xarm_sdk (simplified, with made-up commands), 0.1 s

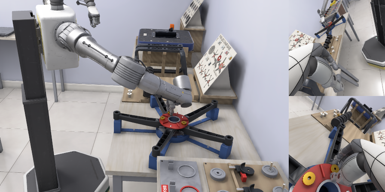R 526 -400 873, -1 -1 -100, 30 95 -1, 17, tips 16 34 134, 26 68 135, 7 66 135, -11 47 60. L 366 579 1093, 0 0 -100, -17 99 0, 4, tips 17 -36 122, 19 -66 124, 7 -47 80, -11 -43 71. Base. Camera -117 -1515 1620, 36 81 -46, 92 -38 4
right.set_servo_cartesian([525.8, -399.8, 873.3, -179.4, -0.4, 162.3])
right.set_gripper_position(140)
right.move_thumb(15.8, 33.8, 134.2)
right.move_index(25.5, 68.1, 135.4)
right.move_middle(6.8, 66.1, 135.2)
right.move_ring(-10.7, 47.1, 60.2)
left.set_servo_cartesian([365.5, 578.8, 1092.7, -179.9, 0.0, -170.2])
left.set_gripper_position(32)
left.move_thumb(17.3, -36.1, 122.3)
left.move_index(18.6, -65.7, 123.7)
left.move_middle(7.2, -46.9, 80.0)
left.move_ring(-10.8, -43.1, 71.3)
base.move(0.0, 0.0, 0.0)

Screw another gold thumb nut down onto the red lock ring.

right.set_servo_cartesian([522.8, -400.0, 872.7, -180.0, 0.3, 136.3])
right.set_gripper_position(17)
right.move_thumb(15.7, 47.4, 130.3)
right.move_index(24.6, 61.6, 133.3)
right.move_middle(6.1, 59.6, 132.4)
left.set_servo_cartesian([365.3, 578.9, 1092.5, -179.9, 0.0, -170.2])
left.set_gripper_position(30)
left.move_thumb(17.1, -36.0, 122.3)
left.move_index(18.3, -65.3, 123.6)
left.move_middle(7.1, -47.0, 80.3)
left.move_ring(-10.8, -43.3, 71.0)
base.move(-0.1, 0.1, 0.0)
